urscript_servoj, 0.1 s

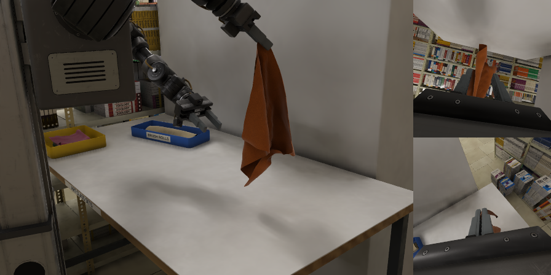R joints 140 -12 -115 128 -68 -13 48, 481 -18 438, 73 -2 -68, -3 -100 0, 2. L joints 62 65 -111 124 2 3 50, 395 173 195, 28 -86 -42, 95 31 0, 44. Torso joints 859. Base. Camera 22 -938 514, 29 91 -29, 95 -32 -4
servoj([2.4362, -0.2032, -2.0099, 2.2372, -1.1938, -0.2216, 0.8359]) # right
rq_move(250) # right
servoj([1.0829, 1.1400, -1.9329, 2.1586, 0.0430, 0.0520, 0.8798]) # left
rq_move(152) # left
set_torso([0.859])
set_base([0.000, 0.000, 0.0000])

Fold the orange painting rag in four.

servoj([2.4462, -0.2608, -2.0103, 2.1761, -1.2335, -0.1198, 0.9322]) # right
rq_move(255) # right
set_base([0.000, 0.000, -0.0002])
